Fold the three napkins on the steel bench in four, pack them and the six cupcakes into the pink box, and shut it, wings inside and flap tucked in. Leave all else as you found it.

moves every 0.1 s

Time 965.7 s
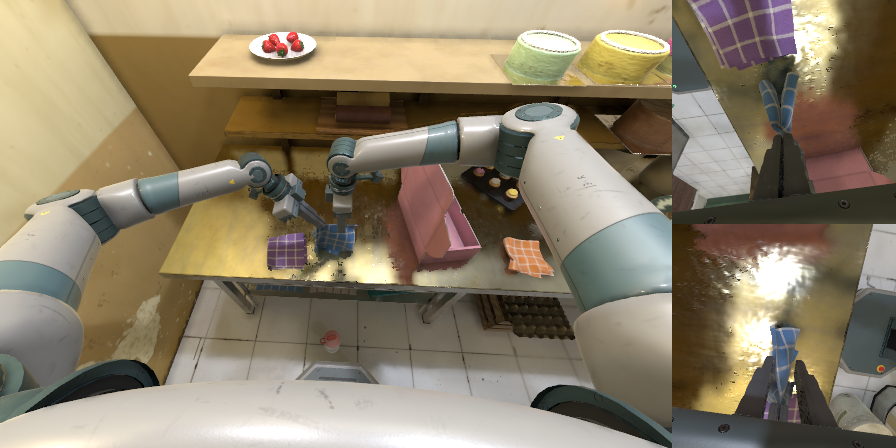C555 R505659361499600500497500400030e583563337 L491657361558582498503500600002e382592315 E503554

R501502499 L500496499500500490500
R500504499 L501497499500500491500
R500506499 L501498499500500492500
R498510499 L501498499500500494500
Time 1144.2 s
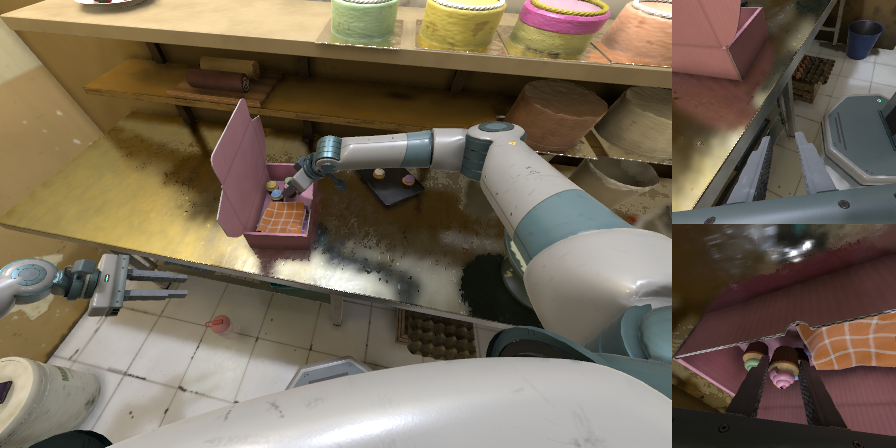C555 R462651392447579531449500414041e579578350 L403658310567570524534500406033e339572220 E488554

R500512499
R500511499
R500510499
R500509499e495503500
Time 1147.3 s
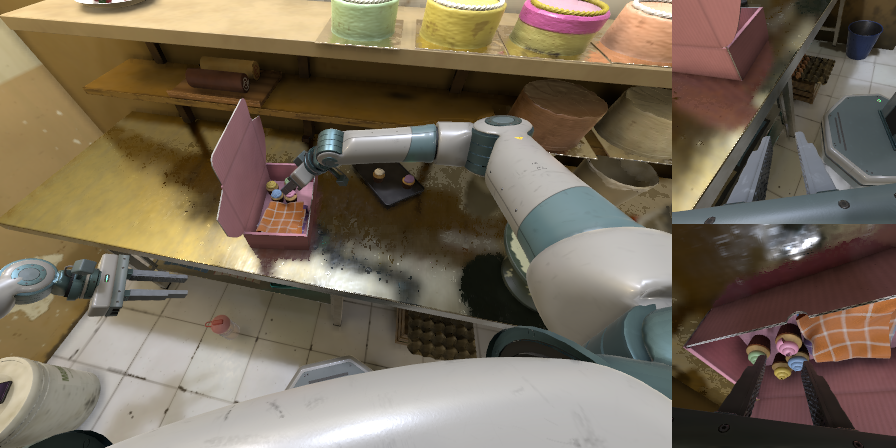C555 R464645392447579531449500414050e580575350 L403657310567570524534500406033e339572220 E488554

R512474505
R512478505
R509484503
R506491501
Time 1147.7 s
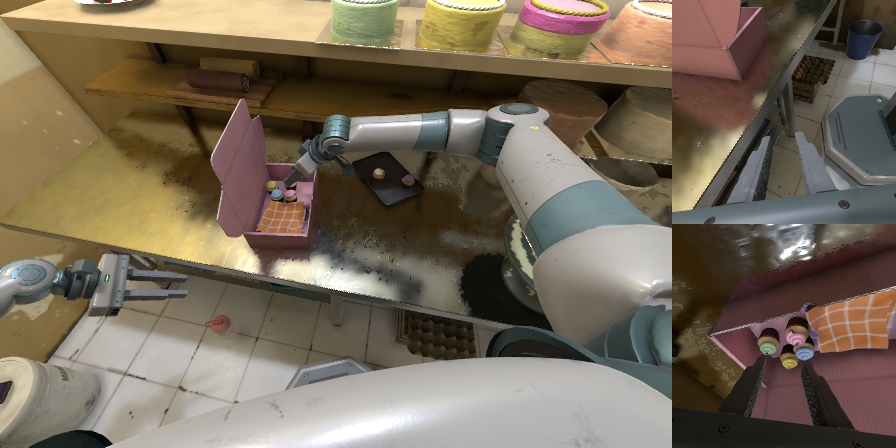C555 R467638394447579531449500414050e584570351 L403658311567570524534500406033e339572220 E488554

R502495500
hold
hold
R501499499
R502499499
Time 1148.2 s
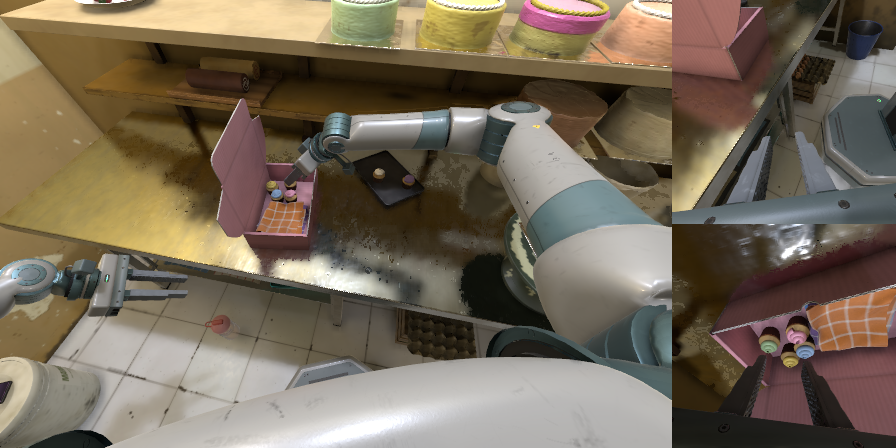C555 R467638394447579531449500414050e584569351 L403658310567570524534500406033e339572220 E488554

R507499500500502500500
R512499501500505500500
R519498503499508499500
R523498504499510499500
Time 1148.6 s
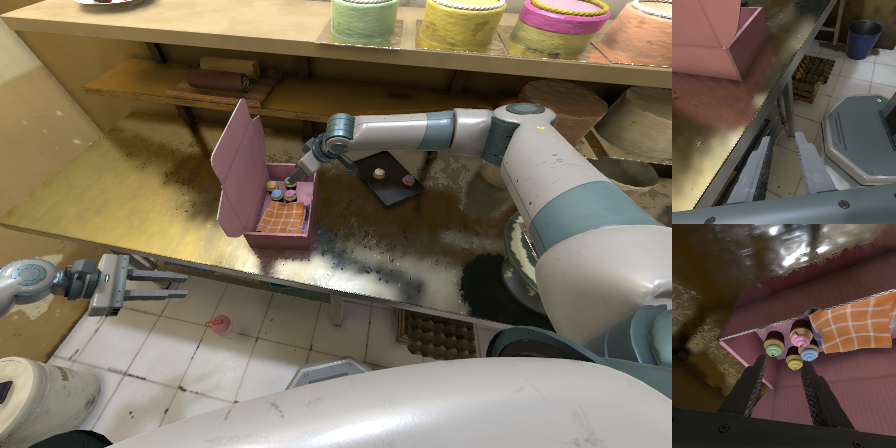C555 R471638395450580533444500417050e586570350 L403658310567570524534500406033e339572220 E488554

R528498505498512498500
R530498505498513498503
R532498505498514498500e512497497
R533498505498514498500e513495497
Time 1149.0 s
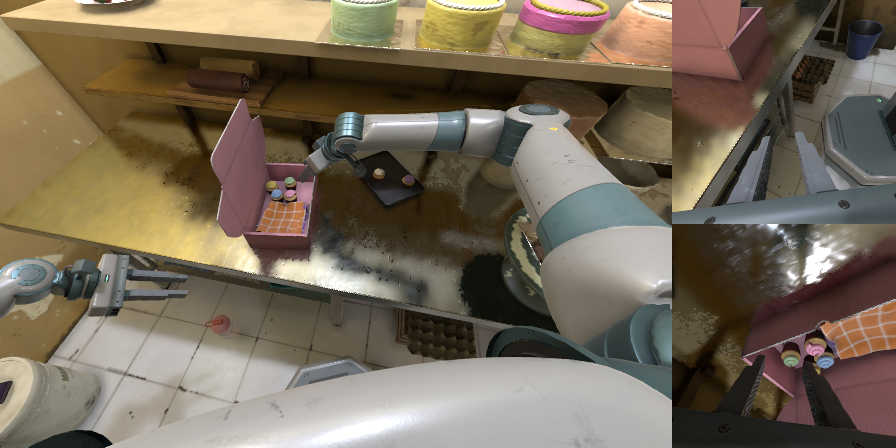C555 R481637397457582539432499426053e591569349 L403658311567570524534500406033e339572220 E488554

R534498505498515498500
R534498506498515497500
R535498506498516497500
R534499506498516497500
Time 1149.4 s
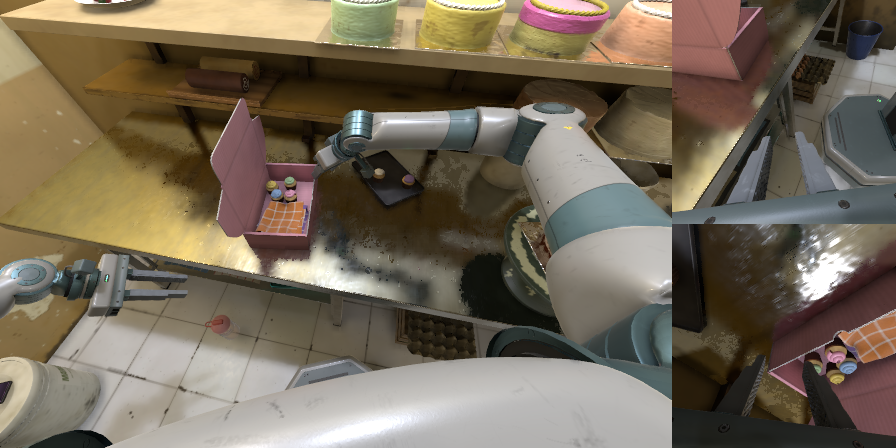C555 R492637399467584544420500440053e595568348 L403657311567570524534500406033e339572220 E488554

R535499505498517497500
R537501505497518497500
R539501505497520497500e509497497
R541503505497522497500e507496498
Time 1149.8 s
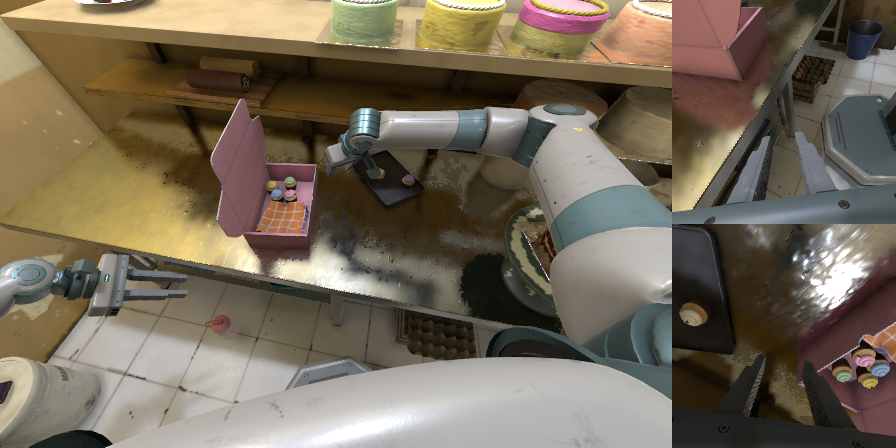C555 R504637401479586547409501458053e599568347 L403657311567570524534500406033e339572220 E488554

R543503505497523497500
R543504505496523497500
R543504505496523497500
R542505505496523497500
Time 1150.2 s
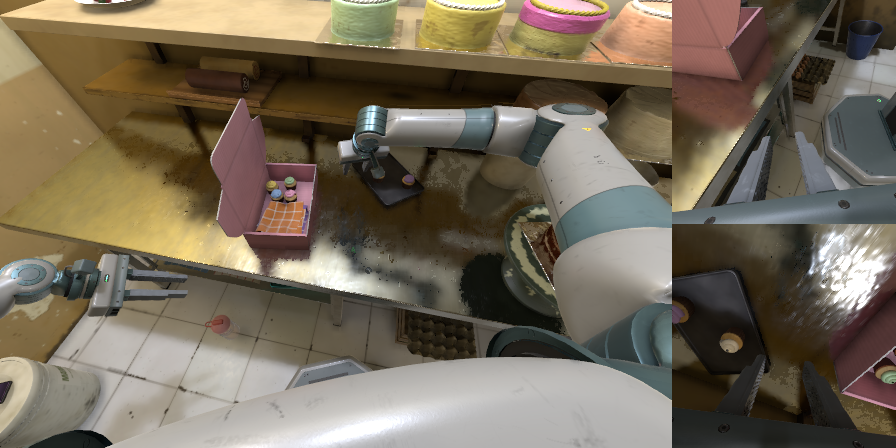C555 R518639403495588546401503484053e602567346 L403657311567570524534500406033e339572220 E488554

R540506505496522497500
R537506506497520497503
R533506506497516498500
R529506507498513498500e502500499
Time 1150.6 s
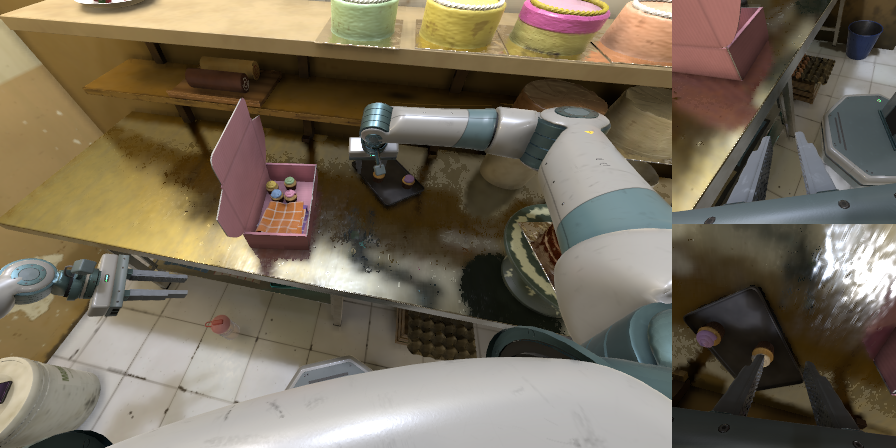C555 R530641406508590543400506506056e603568345 L403657311567570524534500406033e339572220 E488554

R523506507499509499500e500500500
R517506508499506499500
R513507509
R511508509
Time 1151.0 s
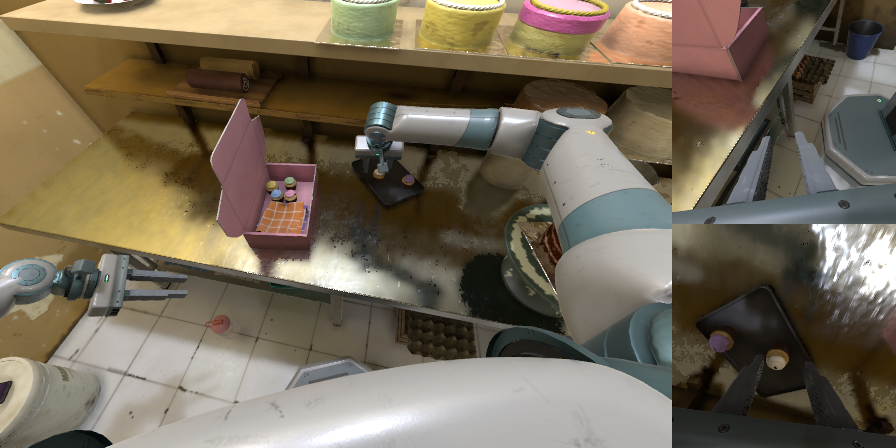C555 R536644409511591541401507513056e604568345 L403658311567570524534500406033e339572220 E488554

R509509510
R508510510
R507510509
R506510508
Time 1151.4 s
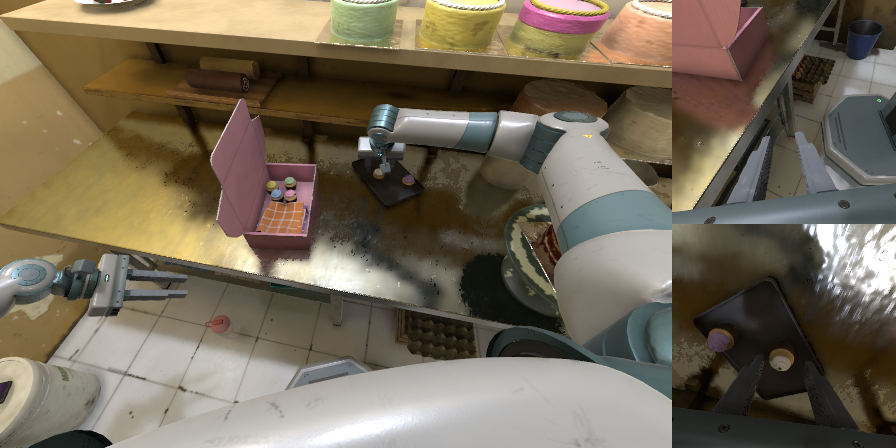C555 R538647412512591540401507513056e604570344 L403657310567570524534500406033e339572220 E488554

R505507507
R504505505
R503503503
hold
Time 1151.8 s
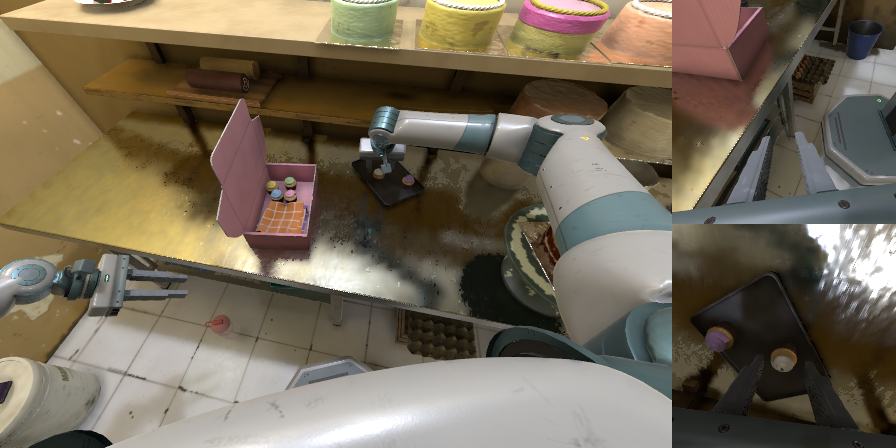C555 R539649414512591541401507513056e604571344 L403657310567570524534500406033e339572220 E488554

hold
hold
R501502500
R501506502
R502510504
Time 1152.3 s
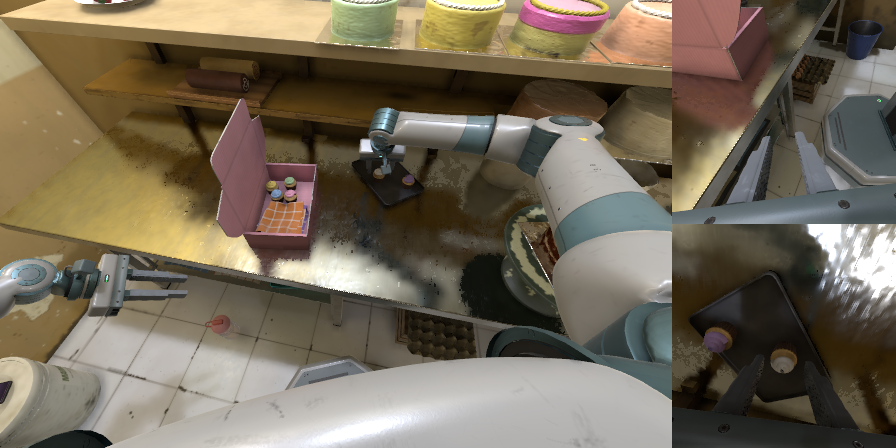C555 R539651415512591541401507513056e603571344 L403657311567570524534500406033e339572220 E488554

R503512505
R503513506
R503513506
R503513506
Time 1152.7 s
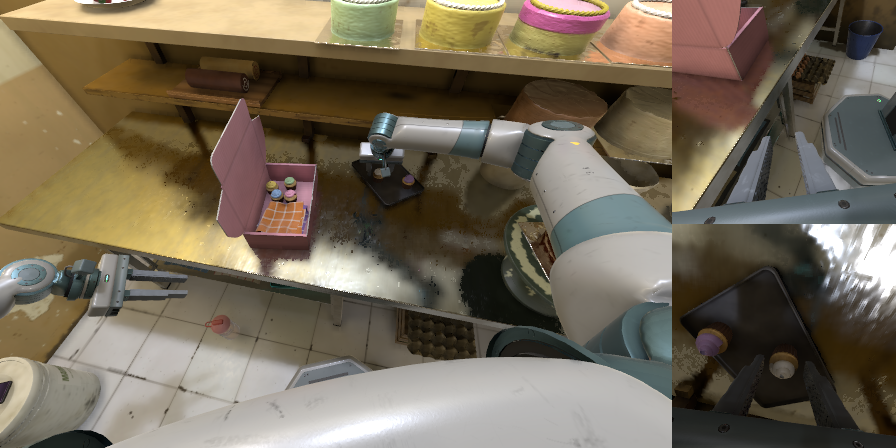C555 R540655417512591541401507513056e602574344 L403657310567570524534500406033e339572220 E488554

R503512505
R502511504
R502508503e494503502
R501505502e495500502
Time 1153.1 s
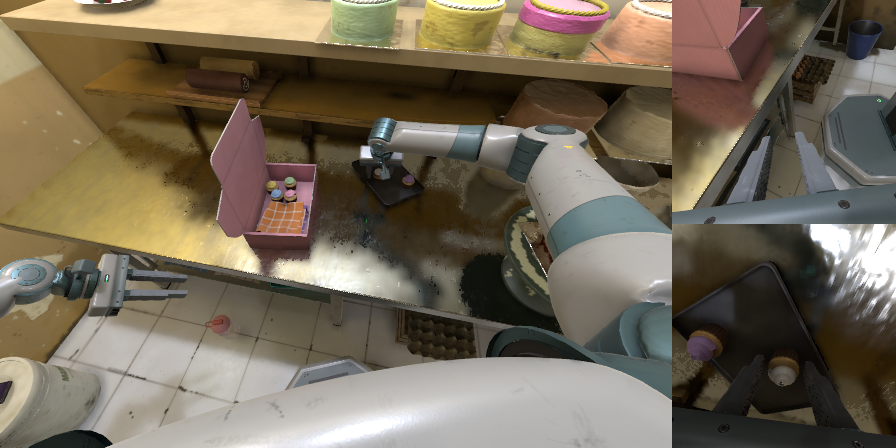C555 R540659419512591541401507513056e601576344 L403657310567570524534500406033e339572220 E488554

hold
hold
R501499499
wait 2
R501499499500501500497
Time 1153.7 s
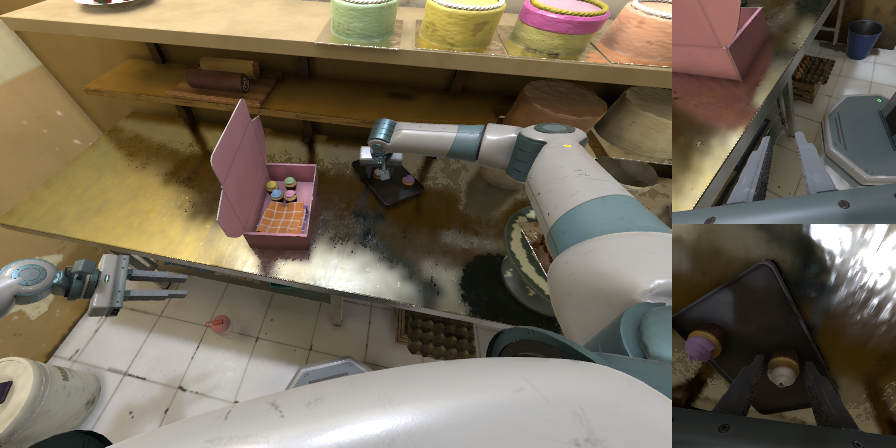C555 R540660419512591541401507513056e600575344 L403658310567570524534500406033e339572220 E488554

R501499499500501500496
hold
R501499499500500500497
hold
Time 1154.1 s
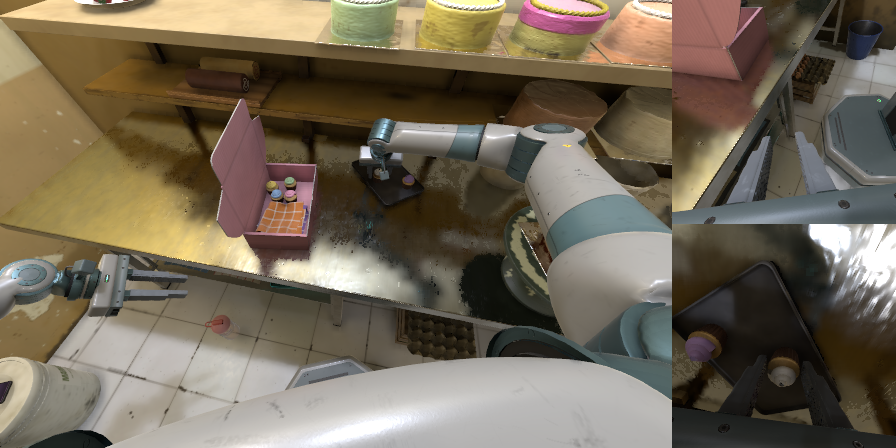C555 R540660419512591541401507514049e600576344 L403658310567570524534500406033e339572220 E488554

R501499499501499500497
hold
R501499499500500500497
hold
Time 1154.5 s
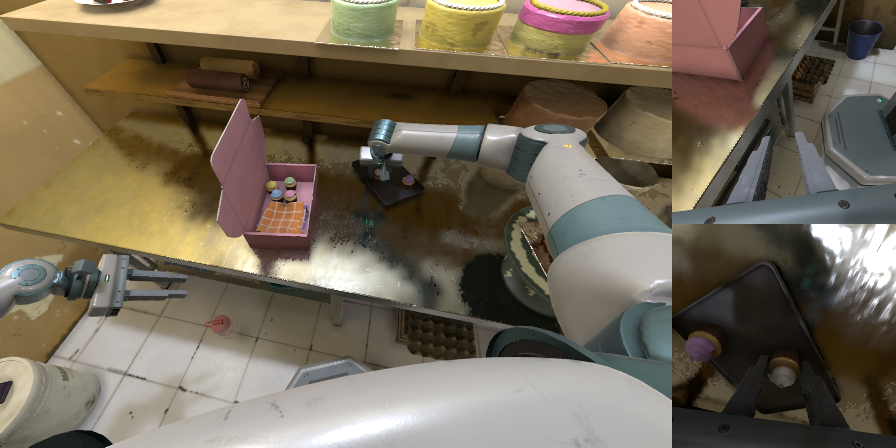C555 R540660419512590541401507513044e600576344 L403658310567570524534500406033e339572220 E488554

hold
R501499500500500501497
hold
hold
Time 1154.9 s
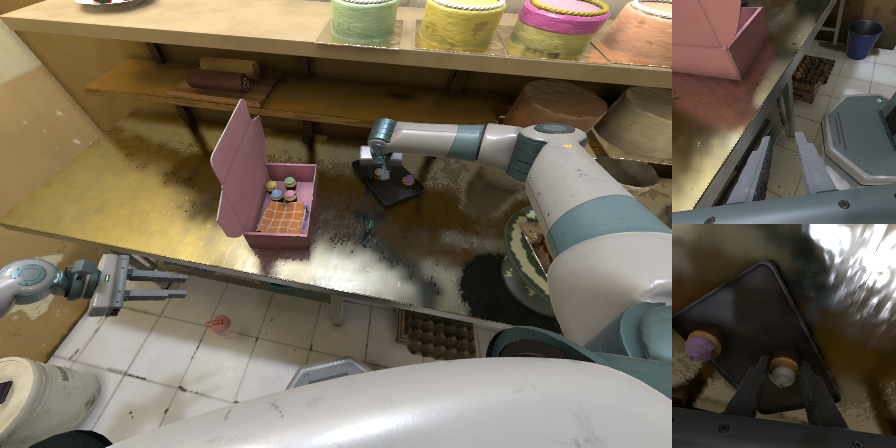C555 R541660419511591541401507513043e600576344 L403658310567570524534500406033e339572220 E488554

hold
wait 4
R501499499500500500497
R500499498500500500496
R500497497500500500509
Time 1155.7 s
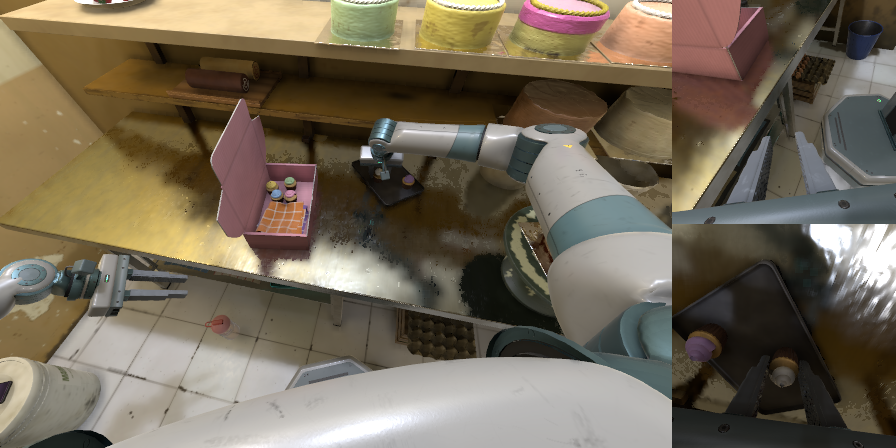C555 R541660419511591541401506513041e600576344 L403658310567570524534500406033e339572220 E488554

R499495496
R499492494
hold
hold
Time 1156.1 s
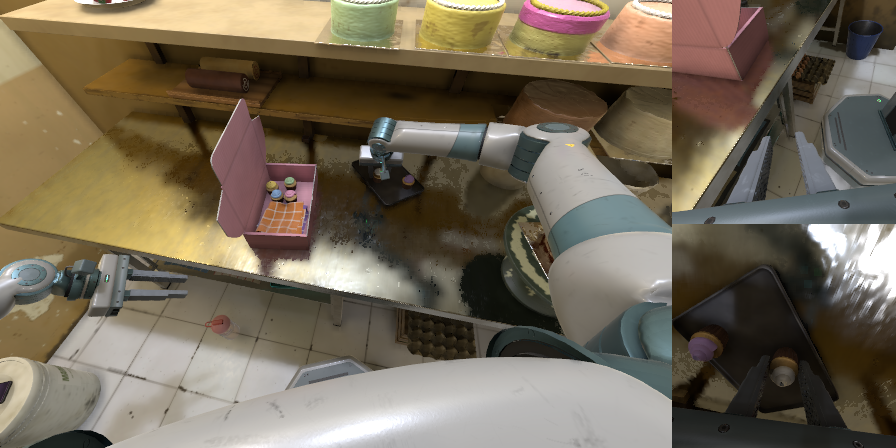C555 R540658417511591541401506513041e601575344 L403658310567570524534500406033e339572220 E488554

hold
hold
R500496497
R498493494500499500500
R496489491500498500500
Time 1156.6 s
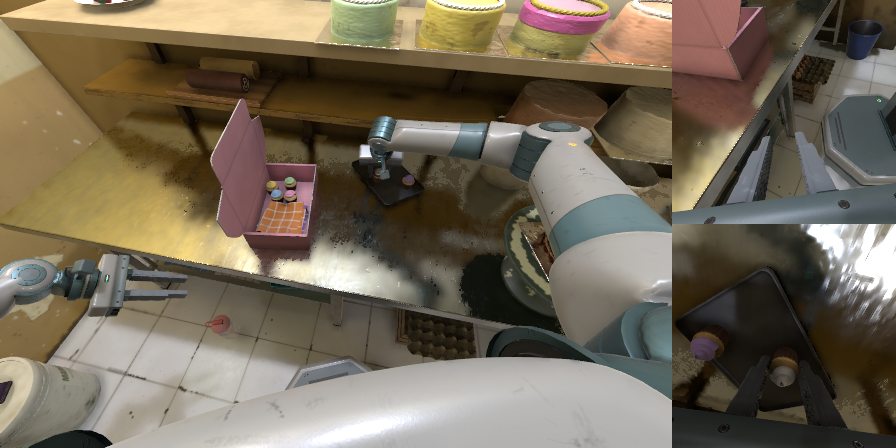C555 R539657416511591541401506513041e601574344 L403658310567570524534500406033e339572220 E488554

R495487488500498500500
R495486487500497500500
R495486488
R496487490500498500500
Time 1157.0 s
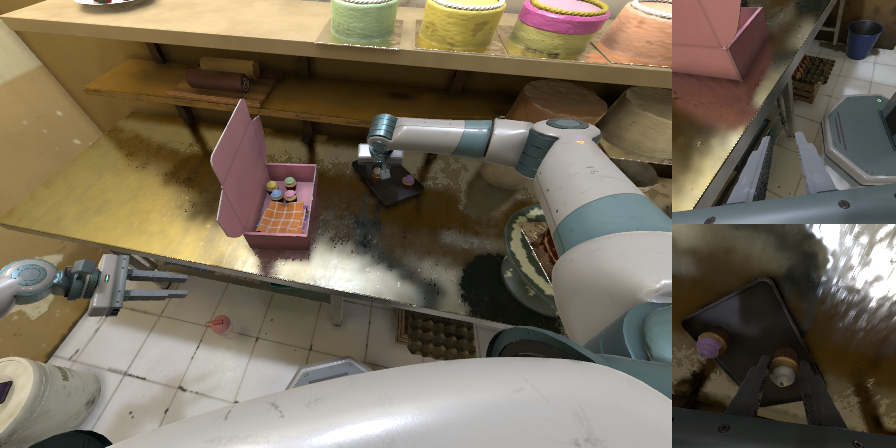C555 R537652413510591541401507510041e603573344 L403658310567570524534500406033e339572220 E488554

R497490492
R498493494500499500500
hold
hold
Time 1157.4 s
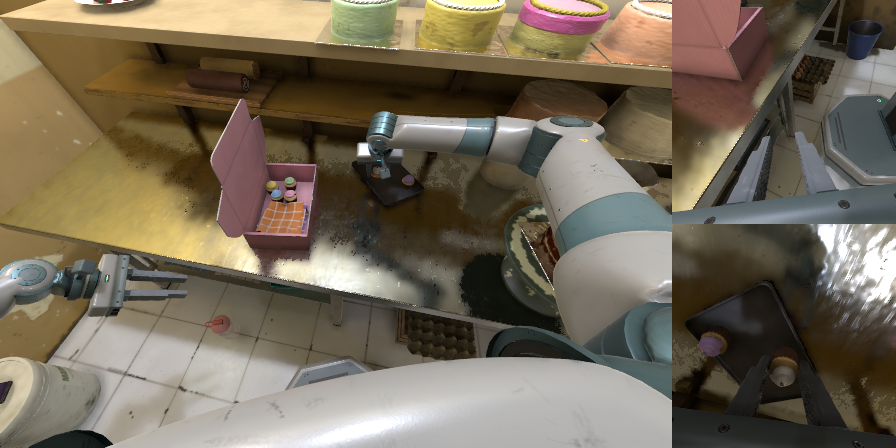C555 R537650411510591541401507509041e604572344 L403658310567570524534500406033e339572220 E488554

hold
R497497497500497500500
R493494494500494500500
R488491490500491500500
R485488488500489500500
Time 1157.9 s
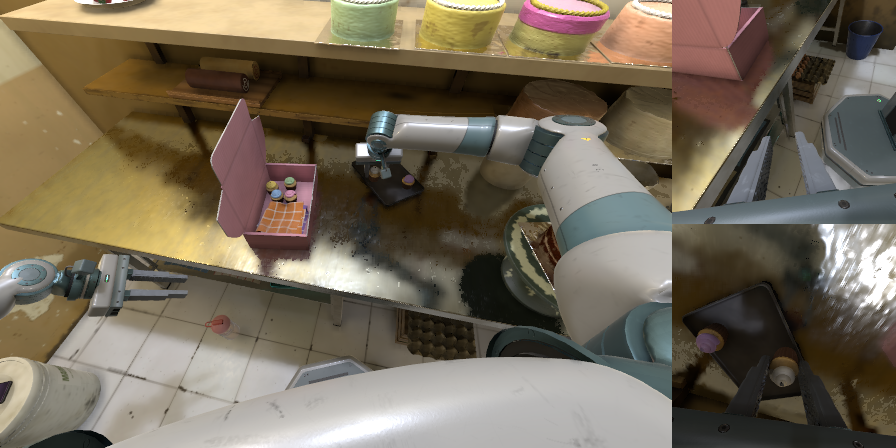C555 R534648409507591542400507502041e604571344 L403658310567570524534500406033e339572220 E488554

R482487486499487500500
R481485486499486500500e498490503
R479485486499484500500
R478485486499484500500
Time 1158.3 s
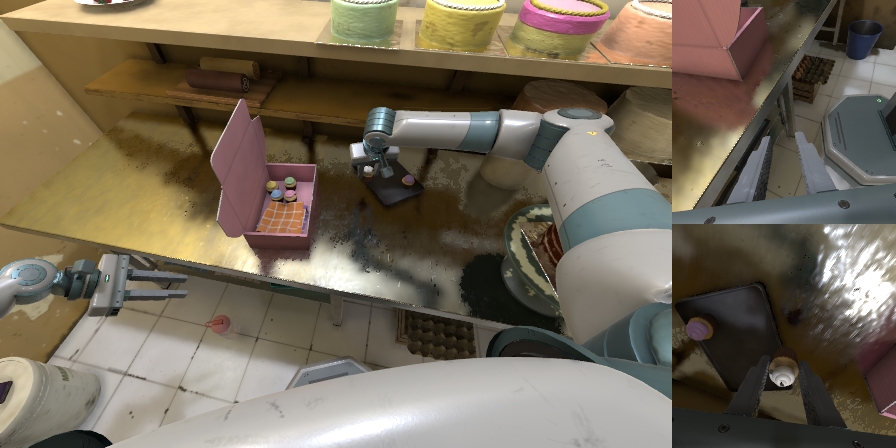C555 R527644405500591541401507485041e604568344 L403658310567570524534500406033e339572220 E488554

R477488487499483500500
R477489490499483500500
R477491492499482500500
R476492494499482499500
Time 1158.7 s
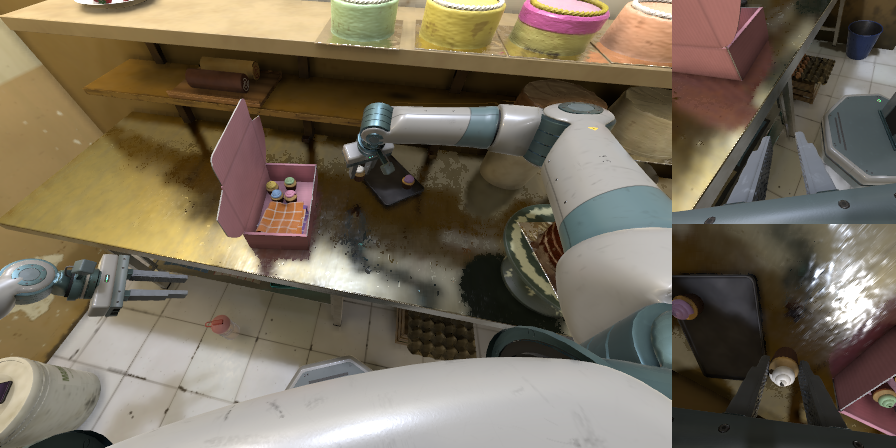C555 R519641401492591540407507465041e603566345 L403658311567570524534500406033e339572220 E488554

R474492495499480499500
R473493496499479499500
R472493497500478500500e488493506
R471493497500477499500
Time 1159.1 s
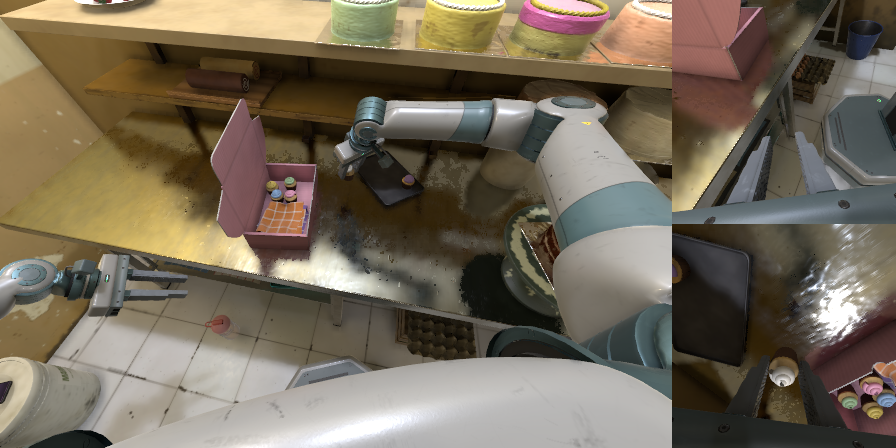C555 R509639400484592536418508443041e600565347 L403658310567570524534500406033e339572220 E488554

R469493497500477499500
R469494498499477499500
R470495499499477499500
R471496500500478500500
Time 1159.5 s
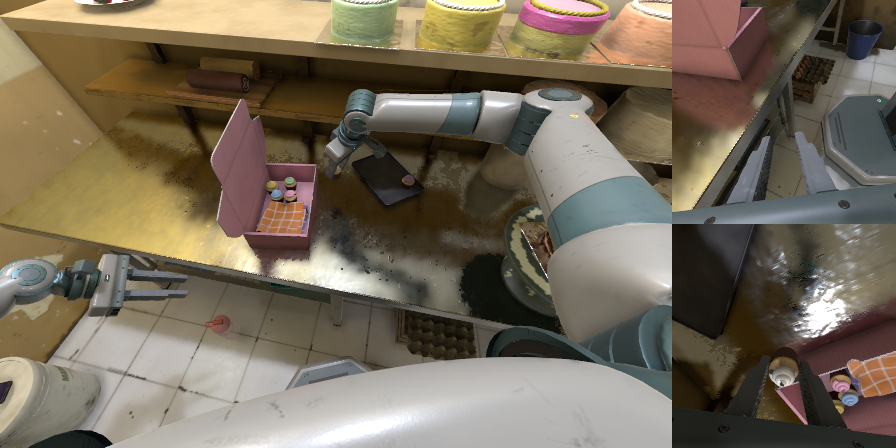C555 R499637400477593530436509423041e594563349 L403658310567570524534500406033e339572220 E488554

R473496500500480499500
R474497500500482499500
R475497500500483499500
R476499501500484500500
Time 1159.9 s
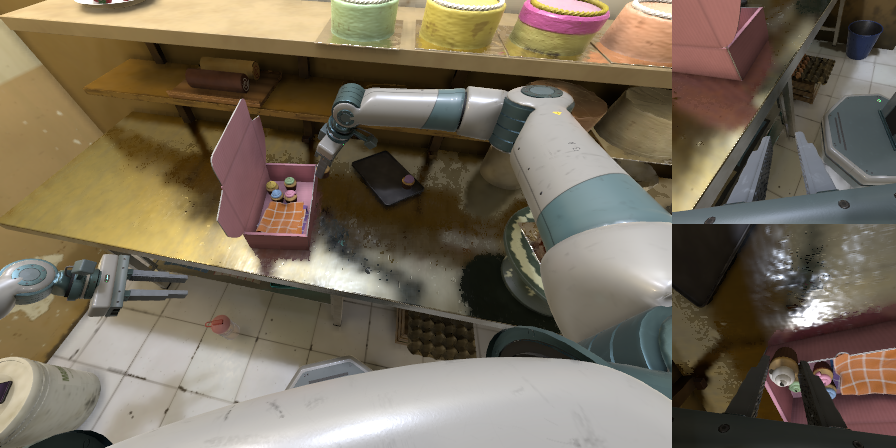C555 R490636400472593524455509411041e588562351 L403658310567570524534500406033e339572220 E488554

R476500501500485500500e476500506
R477500502500486500500
R477500502501487499500
R478501502501488499500
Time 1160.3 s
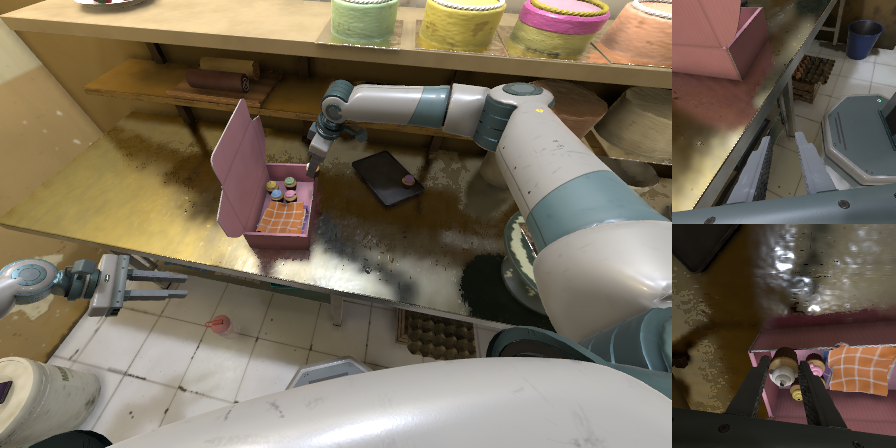C555 R481637401469593519470509405041e580562353 L403658310567570524534500406033e339572220 E488554

R479502501501488499500
R481503501500490500500
R484503501500492500500
R488503502500494500500
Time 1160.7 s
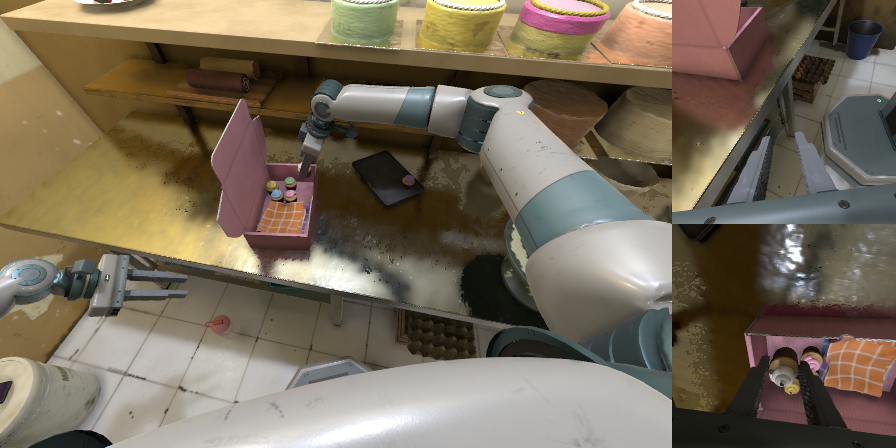C555 R475638401468593515481509402041e573564354 L403658310567570524534500406033e339572220 E488554

R492505501
R496507501501498500500
R498512501
R499516502
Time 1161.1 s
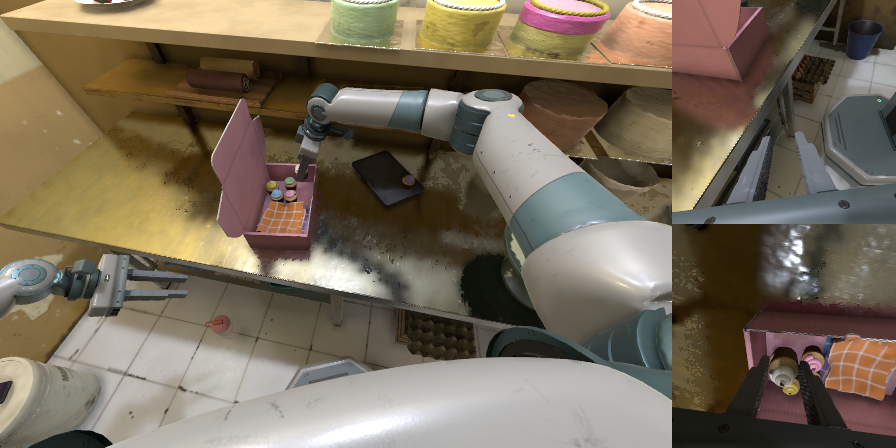C555 R473641402468593515484510402041e570565354 L403658310567570524534500406033e339572220 E488554

R500520503
R500521503
R500518503
R501514502
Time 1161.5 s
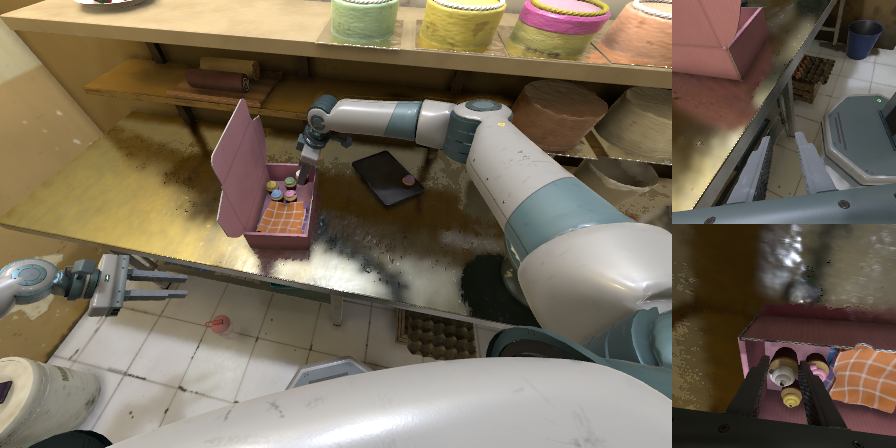C555 R472648403468593515484510402041e568570353 L403658310567570524534500406033e339572220 E488554

R501508501
Re495499501
hold
hold
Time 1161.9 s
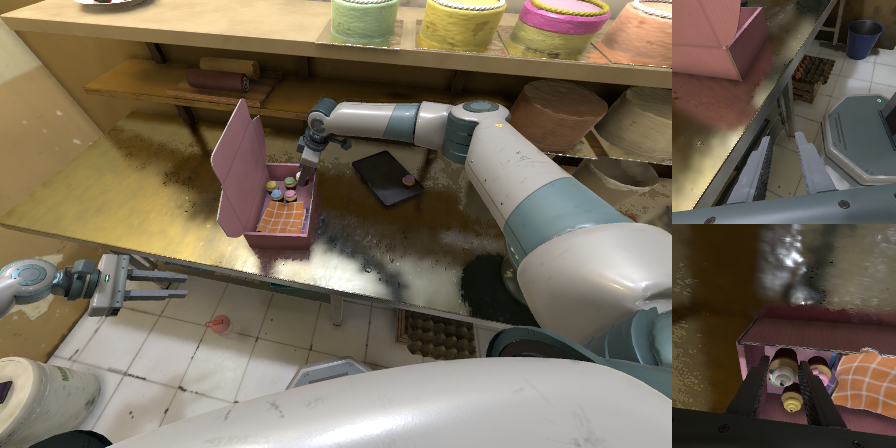C555 R472650404468593515484510402041e568570353 L403658310567570524534500406033e339572220 E488554

hold
hold
R501502500
R501505500
R501509501
